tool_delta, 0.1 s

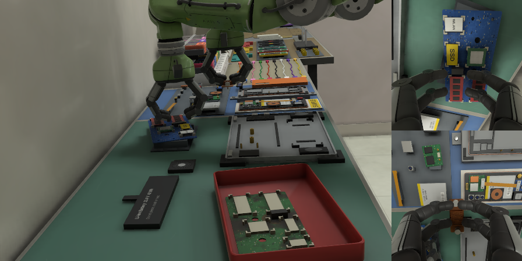R 61 248 1209, 1 100 6, 99 0 -12, 5, tips 18 -12 130, 18 9 130, -18 16 130, -18 -17 130. L -65 293 1077, 0 100 -1, -99 0 -15, 32, tips 18 24 130, 18 -23 131, -18 -24 130, -18 23 131. Base. Camera 324, -2 29 96, 100 8 0

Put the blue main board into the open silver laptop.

R500500500500500500495t500514491i498478483m498477484r498524484 L500500509500500500499t500500500i500500500m500501500r500500500 B500500500
